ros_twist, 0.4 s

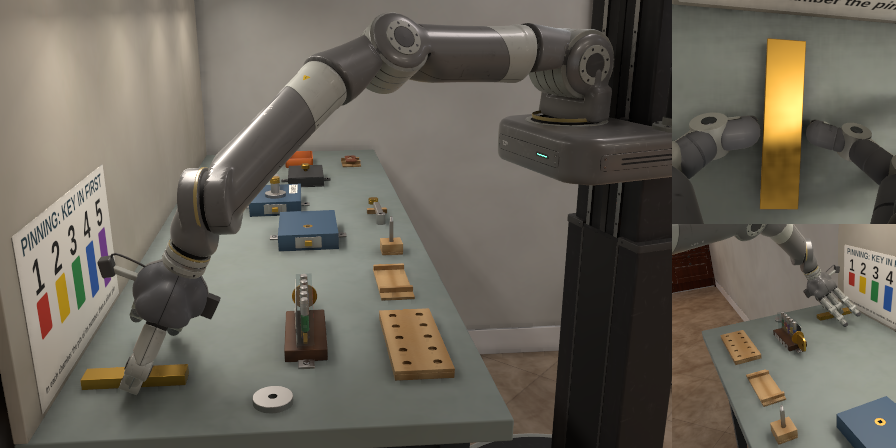R 874 201 18, 43 -16 -89, -24 -97 5, 36, tips 0 -31 158, 30 124 158, 0 28 160, -30 124 157. Base. Camera 850 1132 504, -27 -92 -30, -96 29 -3

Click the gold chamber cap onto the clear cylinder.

twist: {linear: {x: 0.001, y: -0.001, z: -0.002}, angular: {x: 0.00, y: 0.00, z: 0.00}}
gripper: {position: 0.029}
thumb: {thumb_x: 0.000, thumb_y: 0.012, thumb_z: 0.000}
index: {index_x: 0.000, index_y: 0.000, index_z: 0.000}
middle: {middle_x: 0.000, middle_y: -0.011, middle_z: 0.000}
ring: {ring_x: 0.000, ring_y: 0.000, ring_z: 0.000}
cmd_vel: {linear: {x: 0.000, y: 0.000}, angular: {z: 0.000}}
